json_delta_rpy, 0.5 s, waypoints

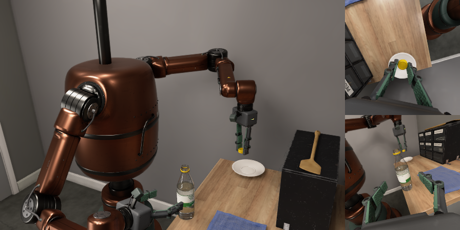R 365 -322 138, 33 91 -26, 94 -34 0, 104. L 566 100 144, -1 0 -100, -74 67 0, 30. Camera 681 -1087 770, -32 87 -37, 94 33 -4

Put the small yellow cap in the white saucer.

{"right": {"position": {"x": 0.1, "y": 0.0, "z": -0.2}}, "left": {"position": {"x": 25.3, "y": 49.7, "z": -99.9}, "rotation": {"roll": 0.1, "pitch": -0.3, "yaw": 0.1}, "grip": 0.15}}
